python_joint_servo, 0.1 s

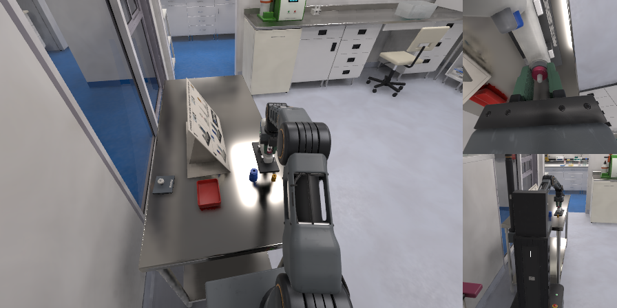R joints 12 53 65 0 62 0, 632 -123 100, 0 0 -100, -21 -98 0, 26. Torso joints 565. Base. Head -10 45. Camera 20 152 720, 70 -12 -71, -17 -99 0
arm.servo_j([0.211, 0.923, 1.139, -0.002, 1.076, 0.003])
arm.gripper.move(0.026)
torso.move(0.565)
base.move(0.000, 0.000, 0.000)
head.move(-0.173, 0.786)

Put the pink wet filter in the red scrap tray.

arm.gripper.move(0.000)
